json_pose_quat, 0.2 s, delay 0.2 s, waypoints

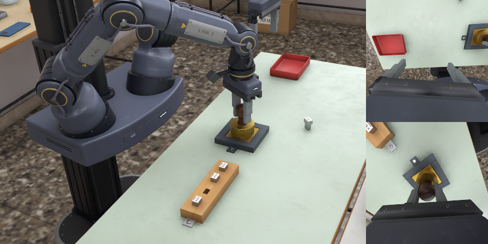R 462 69 73, 0 0 -100, -93 36 0, 35. L 385 319 198, 0 0 -100, 0 -100 0, 110. Base. Camera 1064 -890 782, -55 64 -54, 79 61 -7
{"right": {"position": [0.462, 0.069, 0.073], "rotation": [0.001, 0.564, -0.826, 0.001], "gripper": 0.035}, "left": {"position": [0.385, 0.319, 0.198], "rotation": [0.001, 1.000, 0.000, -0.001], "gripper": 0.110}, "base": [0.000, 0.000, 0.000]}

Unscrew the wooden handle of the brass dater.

{"right": {"rotation": [0.000, 0.864, -0.504, 0.001], "gripper": 0.025}, "left": {"rotation": [0.000, 1.000, 0.000, 0.000]}}
